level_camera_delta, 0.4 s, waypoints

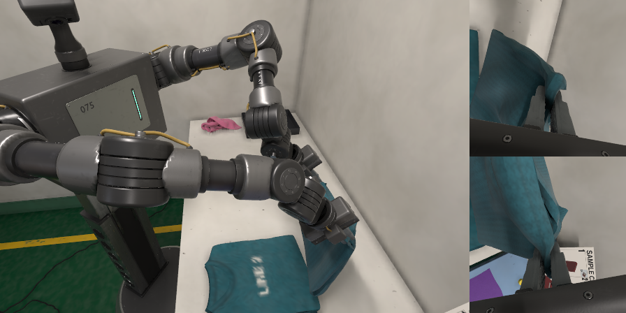R 253 518 341, 64 76 9, 76 -65 10, 9. L 229 515 532, 64 76 9, 75 -65 11, 9. Base. Camera 875, -2 61 79, 100 3 0

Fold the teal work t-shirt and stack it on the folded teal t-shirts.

R525505505501500491496 L525505505501500492497 B500500500
